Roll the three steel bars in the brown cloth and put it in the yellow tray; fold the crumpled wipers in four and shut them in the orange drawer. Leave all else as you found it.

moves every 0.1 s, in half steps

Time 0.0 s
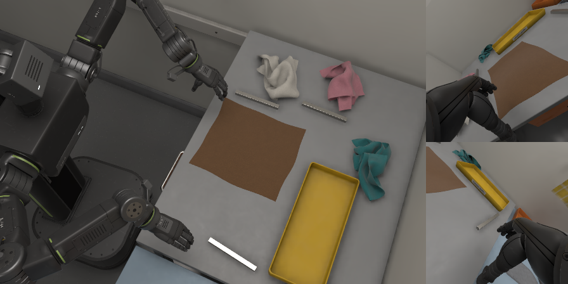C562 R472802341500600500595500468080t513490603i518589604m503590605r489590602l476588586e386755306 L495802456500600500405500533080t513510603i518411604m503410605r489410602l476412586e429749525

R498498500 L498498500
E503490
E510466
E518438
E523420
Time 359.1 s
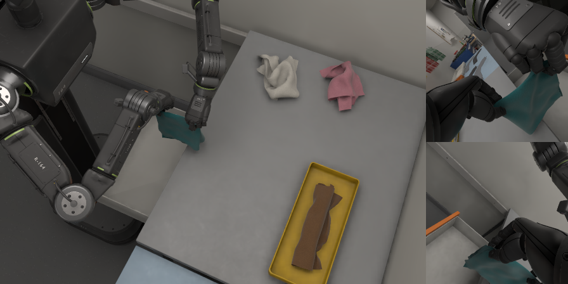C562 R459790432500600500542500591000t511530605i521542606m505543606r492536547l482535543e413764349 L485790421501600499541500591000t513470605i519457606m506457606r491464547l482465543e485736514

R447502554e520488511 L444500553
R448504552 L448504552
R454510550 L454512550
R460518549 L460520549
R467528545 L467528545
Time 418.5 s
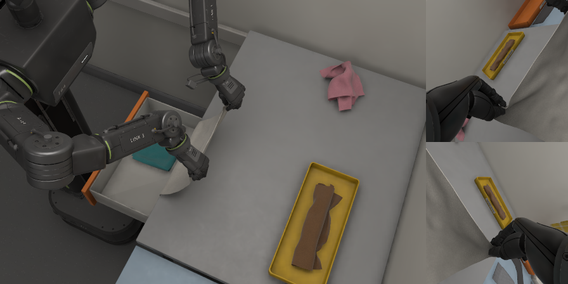C562 R487781375484596477595509472000t513533606i520542605m506542606r491536547l482535543e417702349 L512781430498599512420491559000t512468605i521460605m505460605r491464547l482465543e482706508

R541526476498500494500 L542526480
R542526478498500494500 L542526480496500495500
R542526480498500494500 L543526482e512536476
R542526480 L543526482496500495500e513544480
R542526480498500494500 L543524482e512544482
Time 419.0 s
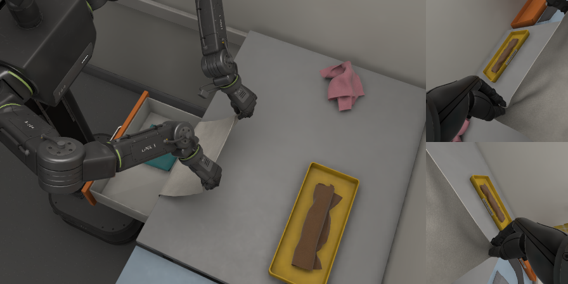C562 R496787370487596476596506471000t513533606i520542605m506542606r491536547l482535543e421709349 L521787426500599510420494559000t512468605i521460605m505460605r491464547l482465543e484711503

R542526480498500494500 L543524482496500495500e510538476
R542526480498500494500 L543526482496500495500
R542526480498500494500 L543526482496500495500
R542524480498498494500 L543526482
R542524480498498494500 L543526482496500495500
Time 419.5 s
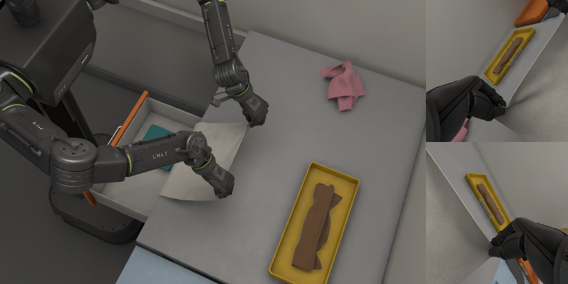C562 R505792366490596476596503472000t513533606i520542605m506542606r491536547l482535543e425715352 L530792422503600509420497559000t512468605i521460605m505460605r491464547l482465543e486718499

R540524481498500494500 L541526482
R534520482498500494500 L535520484496500495500
R525516487 L527516486
R514510492 L516508491
hold
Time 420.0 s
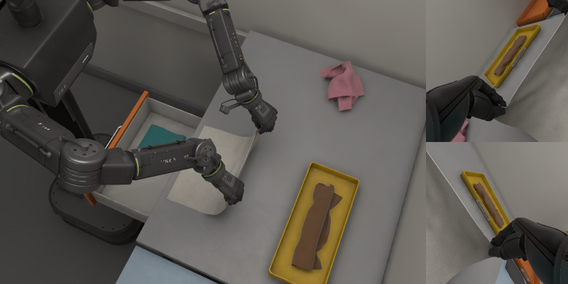C562 R511796363492597475596501472000t513533606i520542605m506542606r491536547l482535543e428720354 L536796419504600507419499559000t512468605i521460605m505460605r491464547l482465543e487722494

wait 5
R498498499
hold
hold
R498498499
hold
hold
hold
Re497530490
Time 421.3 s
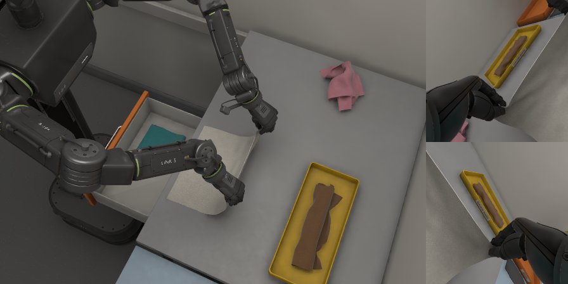C562 R511796363492597475596500472000t513533606i520542605m506542606r491536547l482535543e428721354 L536796419505600507419500559000t512468605i521460605m505460605r491464547l482465543e487723494

Re491548482
R496500501e487568475
Re486574479 Le501506496
R494502500e485562483 L495500504
R488502501499500498500e488544487 L487502506499500498500
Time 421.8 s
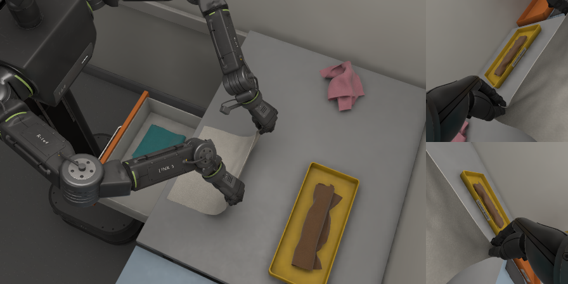C562 R511796363492597475596500472000t513533606i520542605m506542606r491536547l482535543e425731350 L536796419505600507419500559000t512468605i521460605m505460605r491464547l482465543e487723494

R477506506499500496500e486524485 L478506510497500497500e500496508
R466508512498500494500e483510482 L466510513496500495500
R458512514498500492500 L459510516496500495500
R455514517498500492500 L455514519496500495500
R454514515498500492500e483504482 L453514519496500493500
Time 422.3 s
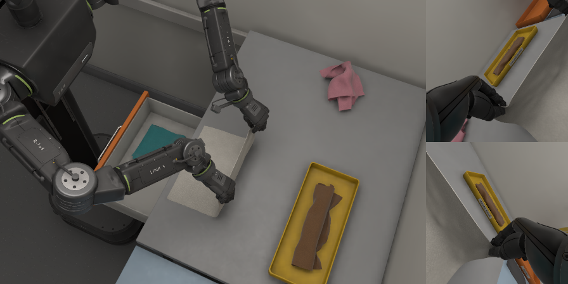C562 R505798365497596474596496472000t513533606i520542605m506542606r491536547l482535543e421734346 L530798421508600505419504559000t512468605i521460605m505460605r491464547l482465543e487722498

R454514515498500492500e480500481 L455516519494500493500
R454516515498500492500e486500485 L455516519494500493500
R455516517498500492500 L455516519495500495500
R454518515498500492500 L455516519496500493500
R456518514497500490500 L457518516494500493500
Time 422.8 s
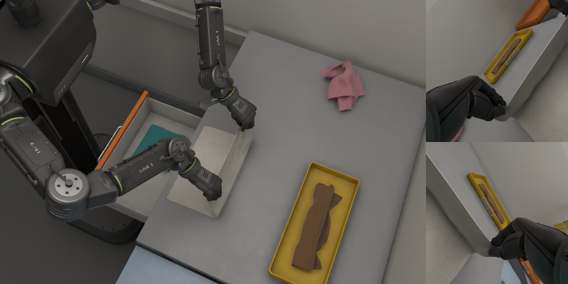C562 R497801368502596472595490472000t513533606i520542605m506542606r491536547l482535543e417734343 L522801425513599501420510559000t512468605i521460605m505460605r491464547l482465543e486725504

R458518514497500490500 L459518516493500491500
R460518513497500488500 L461518515493500490500
R460520513497500488500 L461520515493500490500
R460522513497500488500 L463520515493500490500
R460522513497500488500 L463522515493500490500e497528518
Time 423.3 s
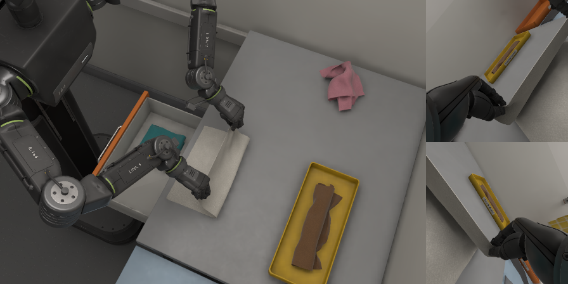C562 R489805371509595470594482472000t513533606i520542605m506542606r491536547l482535543e414738340 L515805427520598496421518558000t512468605i521460605m505460605r491464547l482465543e486730509

R462522513497500488500 L463520515493500490500e496528516
R461522511496500487500 L463522515493500490500e496528516
R463522510496500487500 L463522515491500490500e495532512
R463522510496500487500 L463524515491502490500e494532510
R464522512496500487500 L464524514493502490500
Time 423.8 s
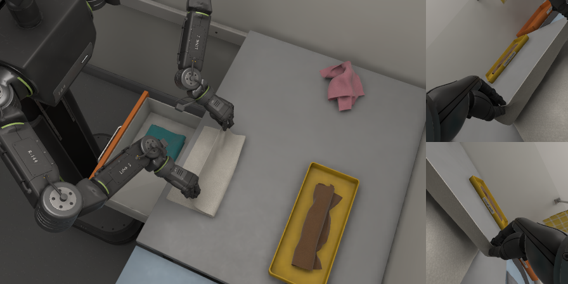C562 R483810373518593468592473473000t513533606i520542605m506542606r491536547l482535543e411743339 L508810430526596491422527557000t512468605i521460605m505460605r491464547l482465543e485736513

R466524512495500489500 L466524513493500490500
R469522509495500489500 L470522512493500490500
R473522507497500490500 L474520509493498491500
R475518507497498490500 L474518509493500491500
R478520517499496490500e468558498 L475520509493500491500
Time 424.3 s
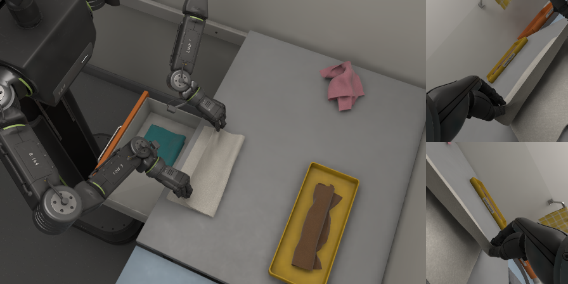C562 R478814374524591466590466474000t513533606i520542605m506542606r491536547l482535543e409748338 L503814431532594487424534555000t512468605i521460605m505460605r491464547l482465543e484742514

R479520514499498490500e435600499 L476520511493500491500
R477522506497500490500e420616504 L476520511495498491500
R475520499495500489500e423600507 L475520509495498491500
R474520497495500489500e440572508 L475520509493498491500
R476520503495500489500e457550508 L477522508493500491500
